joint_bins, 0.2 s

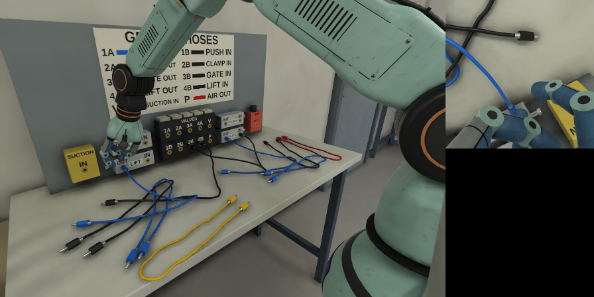R joints -19 41 82 3 30 -21, 615 237 123, 31 18 -93, 74 57 36, 33, tips 0 28 102, 19 12 147, -19 12 147. Torso joints 281. Base. Camera -57 398 413, 72 -59 -37, -63 -77 -1

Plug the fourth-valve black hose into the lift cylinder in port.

128 131 131 163 134 58 60 128 128 128 128 128 128 128 128 128 128 128 128 128
